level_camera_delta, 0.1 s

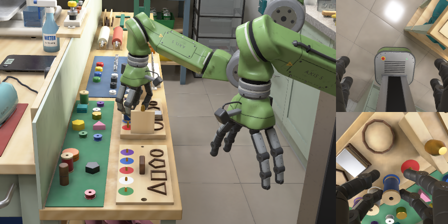R -81 577 1331, -8 100 6, -58 0 -82, 36, tips 18 -26 146, 18 26 147, -18 18 147, -18 -21 147. L 175 474 848, 0 100 0, -58 0 81, 126, tips 18 74 147, 18 -74 147, -18 -74 147, -18 74 147. Base. Camera 636, 2 40 92, 100 -4 0

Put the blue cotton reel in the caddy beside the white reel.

R500504500500500500501i500501500m500484493r500517494 L500500500 B500500500
